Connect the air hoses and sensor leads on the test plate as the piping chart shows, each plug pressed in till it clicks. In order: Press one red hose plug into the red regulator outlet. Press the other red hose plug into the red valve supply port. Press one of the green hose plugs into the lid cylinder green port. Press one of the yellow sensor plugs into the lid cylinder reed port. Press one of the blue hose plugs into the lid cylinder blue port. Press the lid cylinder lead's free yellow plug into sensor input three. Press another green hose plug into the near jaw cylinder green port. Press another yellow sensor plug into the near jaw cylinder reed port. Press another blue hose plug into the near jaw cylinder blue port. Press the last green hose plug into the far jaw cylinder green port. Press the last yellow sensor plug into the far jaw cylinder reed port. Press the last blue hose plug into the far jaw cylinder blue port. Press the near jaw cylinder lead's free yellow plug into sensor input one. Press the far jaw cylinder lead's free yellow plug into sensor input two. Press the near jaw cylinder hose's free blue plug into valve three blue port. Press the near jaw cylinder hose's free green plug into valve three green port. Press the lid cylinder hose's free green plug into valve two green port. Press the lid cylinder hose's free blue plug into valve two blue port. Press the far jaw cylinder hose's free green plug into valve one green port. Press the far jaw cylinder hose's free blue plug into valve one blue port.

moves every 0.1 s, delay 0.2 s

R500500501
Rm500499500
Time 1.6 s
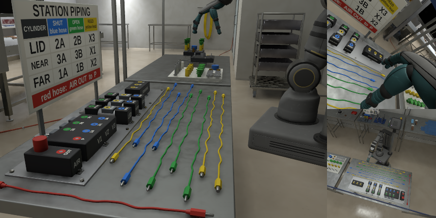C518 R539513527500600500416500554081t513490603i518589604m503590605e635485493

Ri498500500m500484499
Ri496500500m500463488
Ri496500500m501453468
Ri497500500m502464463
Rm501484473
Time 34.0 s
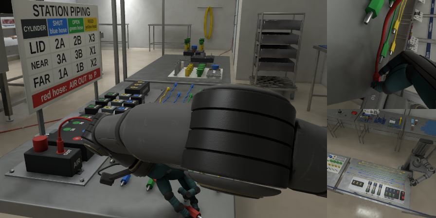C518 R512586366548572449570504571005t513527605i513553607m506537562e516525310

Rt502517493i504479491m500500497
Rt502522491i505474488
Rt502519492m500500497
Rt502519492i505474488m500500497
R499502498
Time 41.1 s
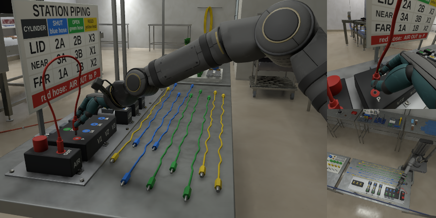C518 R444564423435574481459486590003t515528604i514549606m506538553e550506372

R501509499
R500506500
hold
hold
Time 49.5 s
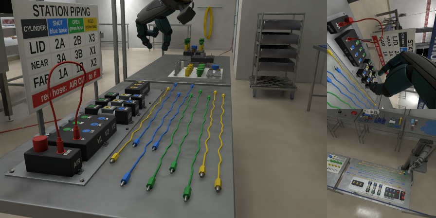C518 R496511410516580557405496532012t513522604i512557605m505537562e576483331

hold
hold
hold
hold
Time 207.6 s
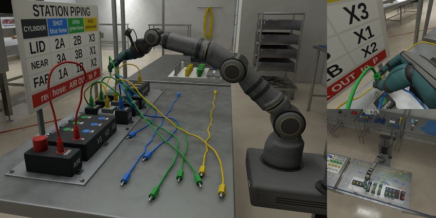C518 R446549535427560468470514594002t510530604i513550606m506538553e560542500

R525516501500497500500t504517494i503484494
R532510501500496500500t504520493i503481493
R534509501500495500500t505522491i504479491
R535508501500494499500t505525489i505476489
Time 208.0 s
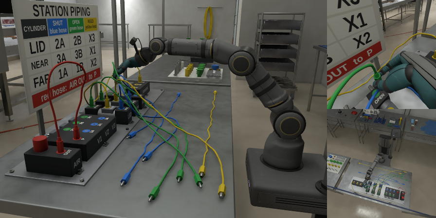C518 R450556535427560467468514594002t510530604i513550606m506538553e567536498

R536508501500493499500t505527488i505474487
R536508501500492499500t506528487i506473486
R536508500500491500500
R536509500500491499500
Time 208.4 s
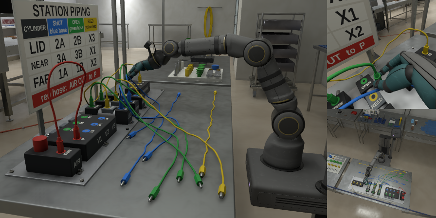C518 R464560535430560461461513591001t510531604i513550606m506538553e579528498

R536508498500492499500
R536509496499493499500
R536509495499494500500
R536509493500495500500t506525489i505476489
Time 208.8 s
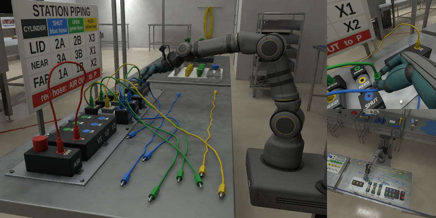C518 R477563535434561455452513587001t510531605i513550606m506538553e589524497

R536509492500496500500t506527488i505474488
R535509491500496499500t506528487i506473487
R535509491500496499500
R535509491500496499500
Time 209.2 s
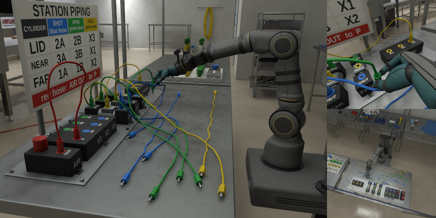C518 R490566532437560451447513584001t510531605i513550606m506538553e599522493

R535509491500496499500t505525489i505476488
R534508491t505527488i505474487
R530506492500497500500t506528487i506473486
R514498497
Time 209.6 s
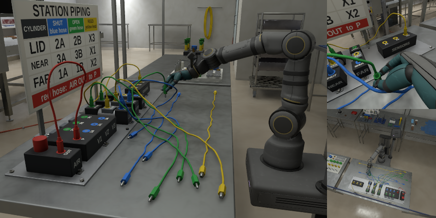C518 R503569529439560448444513582001t510530605i513550606m506538553e607521487

R495489504t505525489i504476489
R480479508t504518493i503483493
R477474508499501499500t504514495i502486495
R480466505499502500500t504516494i502485494
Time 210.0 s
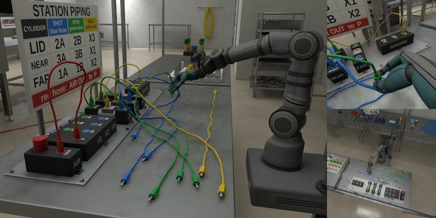C518 R507568528440560447442513581001t510530605i514550606m506538553e612521484

R483459503500504500500t504519493i503482493
R486454501500505500500t505522492i504480492
R487454500500506500500t505524490i505477490
R489459500500505500500t505526488i505475488
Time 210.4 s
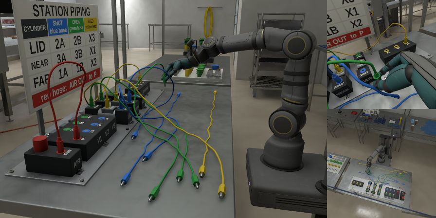C518 R500556530439561449445514582002t510530605i513550606m506538553e608521487

R491467500500504501500t506528487i506473486
R494479500
Rt506528487
R499498501500501500500t505522491i504479491
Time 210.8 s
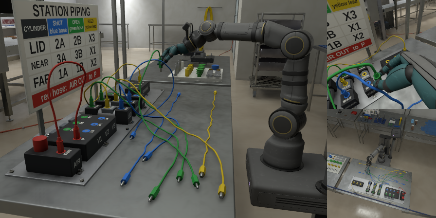C518 R496543530437561452449514585001t510531605i513550606m506538553e606521487

Rt504514495i503486495
hold
Ri502486495
hold
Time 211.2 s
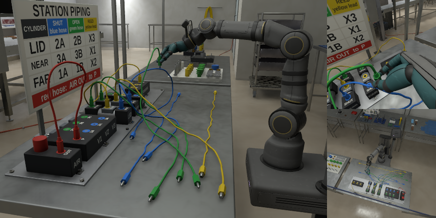C518 R496541530436560453450514586002t510530605i514550606m506538553e606521488

hold
R499500500
hold
hold
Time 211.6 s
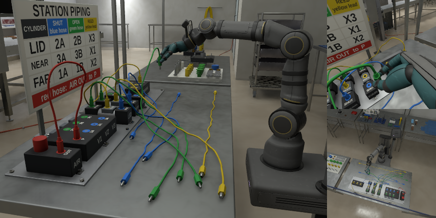C518 R496541530436560453450514586002t510530605i513550606m506538553e606521488

hold
hold
hold
hold
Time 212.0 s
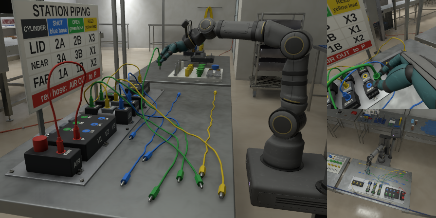C518 R496541529436560453450514586002t511530605i513550606m506538553e606521488

R488498501
R476494501
R462491501
R455488502
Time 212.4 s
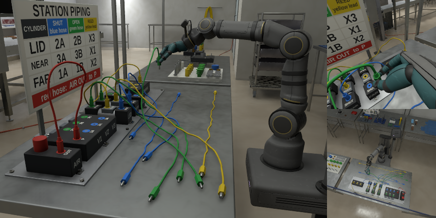C518 R494540530436560453450514586002t511530605i513550606m506538553e605521488

R451489502500499501500t504518494i503484494
R449491502501498502500t504520493i503482493
R450495503501496503500t504522491i503480491
R451499504502494504500t505523491i502478490
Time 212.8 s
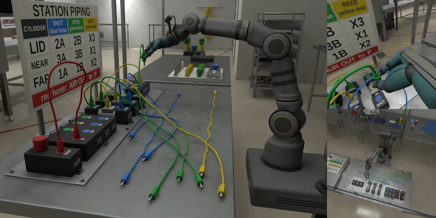C518 R478537530436561452450514585001t511530605i515550606m506538553e594523496

R454505505502493504500t506525489i503476488
R457511504503492505500i505476489
R463519505503492505500
R468525505503491506500
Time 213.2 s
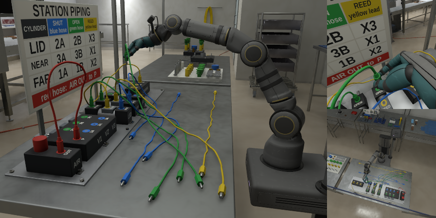C518 R461537531438560449443510582001t509530605i513550606m506538553e578530504

R473529506503491505500
R477530506503492505500t506523491i504478491
R482530505502494504500t506521492i504480492
R488530504501496503500t505514495i502486495
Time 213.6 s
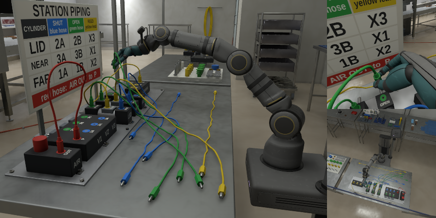C518 R451544532440558445435504576001t509530605i513550606m506538553e568540510

R493528502t505513496i502488496
R496527501
R498525501
R498522501
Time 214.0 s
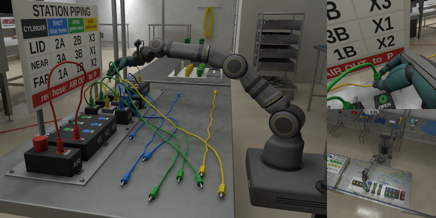C518 R446556533441557443430500572002t511530605i513550606m506538553e565544513

R499515501
hold
Rt501513496
hold
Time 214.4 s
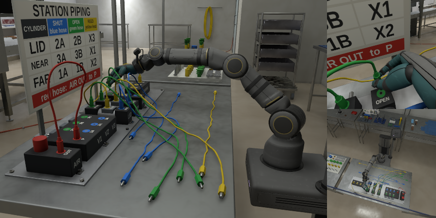C518 R445563534441557443431500572002t512530605i513550606m506538553e565544515

hold
hold
hold
R501499500
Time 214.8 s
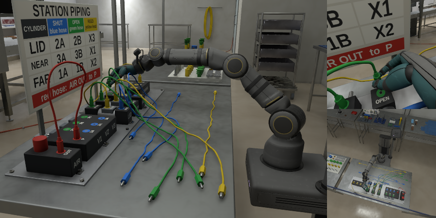C518 R445563533441557443431500572002t511530605i513550606m506538553e565544515

hold
hold
R500499500500499500500
hold
hold
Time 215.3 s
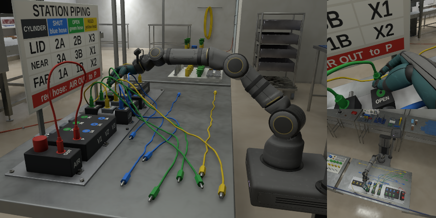C518 R445563533441557443431500572002t511530605i513550606m506538553e566544515

hold
hold
R500504499
R500507498
R500509498
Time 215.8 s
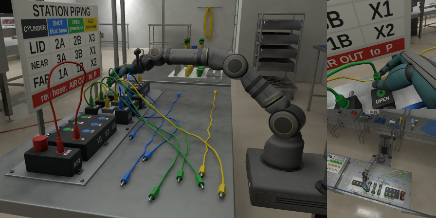C518 R445563533442557442430500571002t511530605i513550606m506538553e565544515

R500508499
R500508500t500513496
R500507500
hold
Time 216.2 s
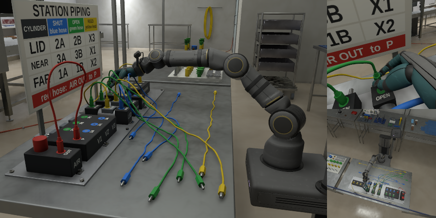C518 R445566533441557442430500571002t511530605i513550606m506538553e566544515

R500502501
hold
hold
Rt502516494i503485494
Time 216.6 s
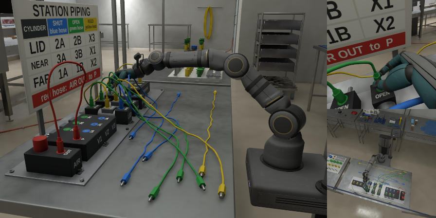C518 R445567533441557442430500571002t510530605i513550606m506538553e566544515

Rt502520492i504481492
R500502501t503528487i505474487
R500502501499500500500t503531485i502472485
R500504501498500500500t507531484i499471483
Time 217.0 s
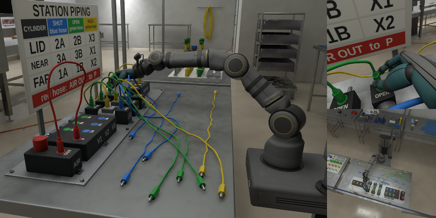C518 R445568533442557442430500571001t511530605i520549606m506538553e566544515

R500506501498500500500t515526488i502474486
R500508501t517517494i502485492
R501511500t517504501i499501501
R501512500i498511507
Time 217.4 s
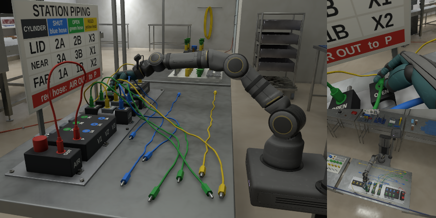C518 R445569533441556441430502571000t498545597i517529597m506539552e566544516

R500512500
R500508500t507498502
R499507500499500500500t506498502i498509506
R499507500t505501501i499506505
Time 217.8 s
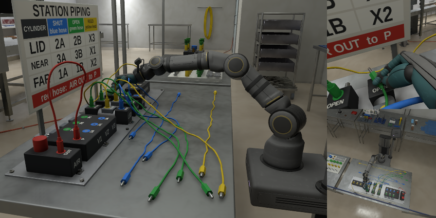C518 R446572533441556441430501571000t508549597i518526595m505539553e567544517

R499507500t505503499i499504503
Rt505506497i500502501
Rt505507497i501501501
Rt505507497m500498500
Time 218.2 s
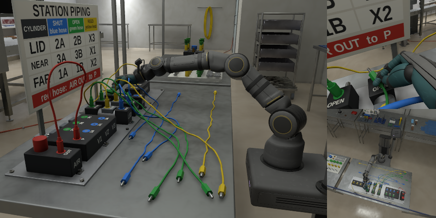C518 R446573533441555441430502572000t510550597i517524594m505540553e567544517

R499504500t504508496i500500501
Rt504507496i500500499
Rt504503499i500503502
Rt503498502i498508505m500498501
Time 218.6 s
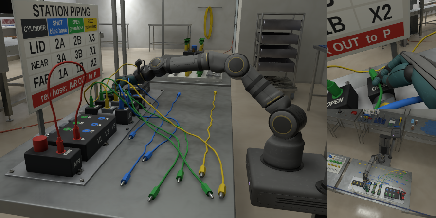C518 R446573533441555441430502572000t511550597i518525595m505540553e567545518

Rt503499501i498507504m500498502
Rt503500501i499505503m500498502
Rt503501500i499503501
Rt502481508i496517510m500497509
